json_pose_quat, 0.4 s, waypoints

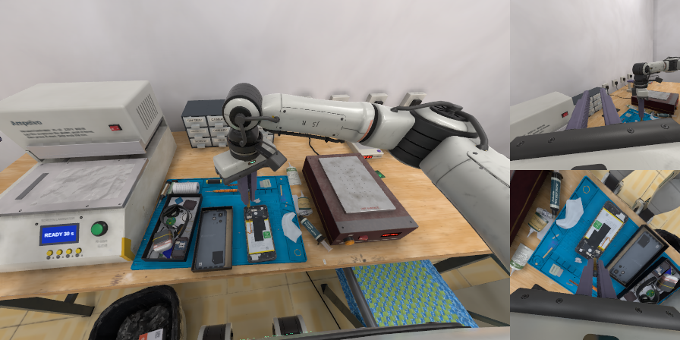R 424 -11 93, 0 0 -100, -48 88 0, 9. L 377 345 355, 73 -68 1, -68 -73 0, 24. Base. Head -5 46. Camera 150 -7 482, 70 -6 -72, -9 -100 0
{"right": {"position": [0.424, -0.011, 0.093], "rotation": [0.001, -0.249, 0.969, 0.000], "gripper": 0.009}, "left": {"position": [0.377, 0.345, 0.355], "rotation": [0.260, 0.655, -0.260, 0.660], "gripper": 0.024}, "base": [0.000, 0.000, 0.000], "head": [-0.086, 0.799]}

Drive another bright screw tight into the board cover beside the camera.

{"right": {"position": [0.424, -0.011, 0.091], "rotation": [0.001, 0.205, 0.979, -0.001], "gripper": 0.000}, "left": {"position": [0.377, 0.344, 0.354]}}
